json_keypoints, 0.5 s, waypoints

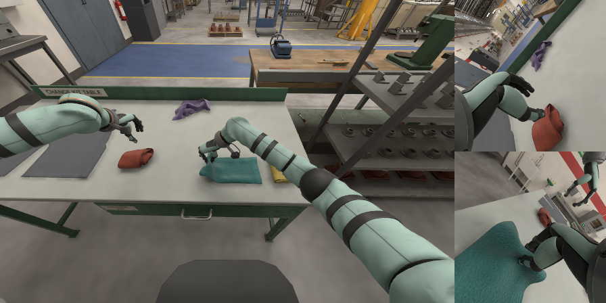R 518 86 258, 0 12 -99, 0 99 12, 4, tips 13 21 104, 18 37 104, 3 38 105. L 546 328 376, 9 0 -100, -100 0 -9, 39, tips 13 -13 105, 18 -66 105, 3 -65 105. Base. Head 0 42. Camera 141 2 752, 65 0 -76, 0 -100 0
{"right": {"points": [518.4, 71.2, 376.8, 518.3, 73.7, 256.2, 518.2, 97.4, 259.1], "thumb": [13.3, 21.1, 104.0], "index": [17.6, 36.8, 103.6], "middle": [3.1, 38.5, 105.4]}, "left": {"points": [535.7, 328.2, 495.8, 516.7, 328.0, 373.7, 575.8, 327.9, 378.9], "thumb": [12.9, -13.4, 104.7], "index": [17.5, -65.6, 105.2], "middle": [3.2, -65.3, 105.1]}, "base": [0.0, 0.0, 0.000], "head": [0.001, 0.731]}

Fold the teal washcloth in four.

{"right": {"points": [518.2, 60.4, 385.1, 517.9, 68.5, 265.0, 517.8, 88.3, 268.0], "thumb": [18.1, 60.9, 84.0], "index": [13.1, 14.1, 88.3], "middle": [5.2, 25.2, 96.7]}, "left": {"points": [535.6, 327.8, 495.7, 516.4, 327.8, 373.5, 575.9, 327.7, 378.8], "thumb": [13.0, -12.1, 104.8], "index": [17.5, -65.9, 105.5], "middle": [3.2, -66.0, 105.4]}, "base": [-0.3, 0.5, 0.000], "head": [-0.002, 0.731]}
